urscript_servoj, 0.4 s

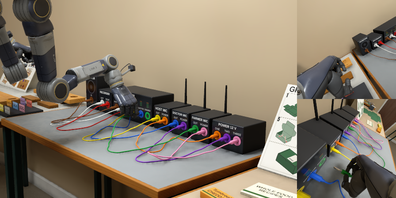R joints -9 17 -3 81 -27 -93 104, 496 -209 53, 20 19 -96, 0 -98 -20, 0, tips 18 36 106, 19 57 108, 7 45 63, -10 43 56, -22 42 51. L joints 18 25 56 108 29 -116 -56, 358 422 210, 14 -20 -97, -99 3 -15, 12, tips 17 -27 106, 17 -66 108, 6 -43 74, -10 -40 66, -22 -39 59. Torso joints 681. Base. Camera -628 -1669 504, 63 75 -20, 77 -64 0
servoj([-0.1592, 0.3012, -0.0544, 1.4159, -0.4642, -1.6309, 1.8206]) # right
rq_move(254) # right
set_thumb([0.018, 0.036, 0.106]) # right
set_index([0.019, 0.057, 0.108]) # right
set_middle([0.007, 0.045, 0.063]) # right
set_ring([-0.010, 0.043, 0.056]) # right
set_little([-0.022, 0.042, 0.051]) # right
servoj([0.3135, 0.4416, 0.9761, 1.8825, 0.5053, -2.0169, -0.9790]) # left
rq_move(222) # left
set_thumb([0.017, -0.027, 0.106]) # left
set_index([0.017, -0.066, 0.108]) # left
set_middle([0.006, -0.043, 0.074]) # left
set_ring([-0.010, -0.040, 0.066]) # left
set_little([-0.022, -0.039, 0.059]) # left
set_torso([0.681])
set_base([0.000, 0.000, 0.0000])

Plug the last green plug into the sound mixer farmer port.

servoj([-0.1522, 0.3799, -0.0450, 1.2674, -0.4571, -1.5713, 1.8443]) # right
rq_move(255) # right
set_thumb([0.021, 0.059, 0.090]) # right
set_index([0.024, 0.033, 0.090]) # right
set_middle([0.007, 0.045, 0.062]) # right
set_ring([-0.011, 0.043, 0.055]) # right
rq_move(221) # left
set_index([0.017, -0.067, 0.108]) # left
set_little([-0.021, -0.039, 0.059]) # left
set_base([0.000, 0.000, 0.0001])
